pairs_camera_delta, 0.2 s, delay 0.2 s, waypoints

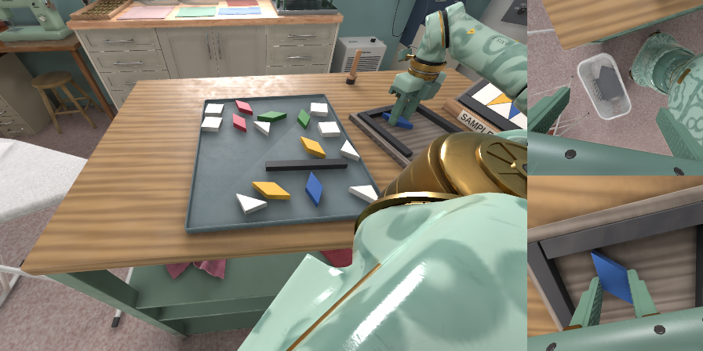R 370 -156 608, 1 67 74, 94 -27 23, 32. L -274 62 145, 0 66 75, 91 32 -28, 110. Base. Head -50 48. Camera 1310, 0 -67 -74

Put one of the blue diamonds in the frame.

R: position x=+0 y=+2 z=+1 rotation rx=+0.0 ry=+0.0 rz=+0.0 grip=+10 | L: rotation rx=-0.5 ry=+0.0 rz=+0.1 | base forward=+0 left=+0 turn_left=+0.0
